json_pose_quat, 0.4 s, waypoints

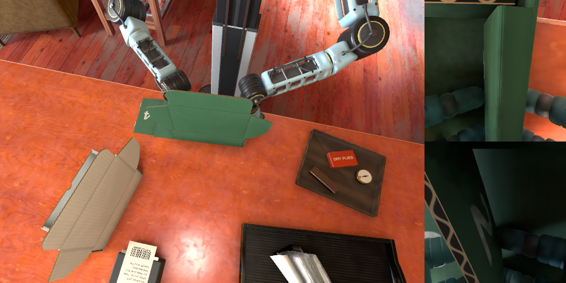R 460 -100 -7, 0 0 -100, -10 100 0, 0, tips 18 -6 107, 19 8 107, -19 7 105, -19 -7 105. L 433 122 4, 0 4 -100, -11 99 4, 17, tips 19 18 108, 19 -15 107, -19 -15 106, -19 17 107. Base. Camera 826 76 744, -38 -7 -92, -22 98 2
{"right": {"position": [0.460, -0.100, -0.007], "rotation": [0.002, -0.049, 0.999, 0.001], "gripper": 0.000, "thumb": [0.018, -0.006, 0.107], "index": [0.019, 0.008, 0.107], "middle": [-0.019, 0.007, 0.105], "ring": [-0.019, -0.007, 0.105]}, "left": {"position": [0.433, 0.122, 0.004], "rotation": [0.001, -0.053, 0.998, 0.018], "gripper": 0.017, "thumb": [0.019, 0.018, 0.108], "index": [0.019, -0.015, 0.107], "middle": [-0.019, -0.015, 0.106], "ring": [-0.019, 0.017, 0.107]}, "base": [0.000, 0.000, 0.000]}

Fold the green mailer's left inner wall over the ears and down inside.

{"right": {"position": [0.461, -0.102, -0.017], "rotation": [-0.004, -0.048, 0.999, -0.001], "thumb": [0.019, -0.002, 0.105], "index": [0.019, 0.002, 0.105], "middle": [-0.019, 0.001, 0.104], "ring": [-0.019, -0.002, 0.104]}, "left": {"position": [0.436, 0.124, 0.003], "rotation": [0.001, -0.053, 0.998, 0.022], "gripper": 0.011, "thumb": [0.019, 0.010, 0.109], "index": [0.019, -0.017, 0.109], "middle": [-0.019, -0.018, 0.109], "ring": [-0.019, 0.011, 0.109]}}
